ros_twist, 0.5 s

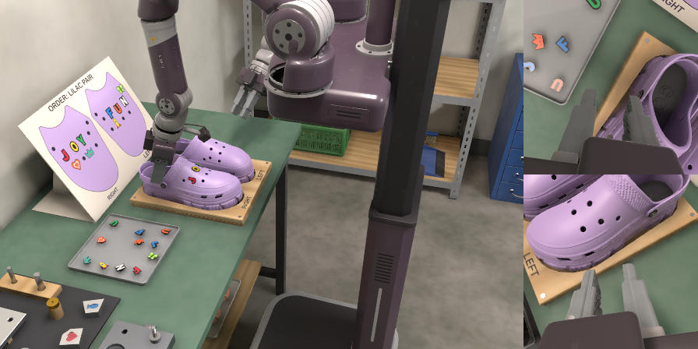R 329 -183 141, 28 65 -70, 94 -33 7, 24. L 412 164 144, 31 0 -95, 35 -93 12, 29. Base. Camera -174 1099 903, 26 -77 -58, -95 -31 -1

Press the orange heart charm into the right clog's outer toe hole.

right_twist: {linear: {x: 0.000, y: 0.000, z: 0.000}, angular: {x: 0.00, y: 0.00, z: 0.00}}
right_gripper: {position: 0.024}
left_twist: {linear: {x: 0.062, y: 0.086, z: -0.059}, angular: {x: -0.55, y: -0.03, z: 1.83}}
left_gripper: {position: 0.029}
cmd_vel: {linear: {x: 0.000, y: 0.000}, angular: {z: 0.000}}
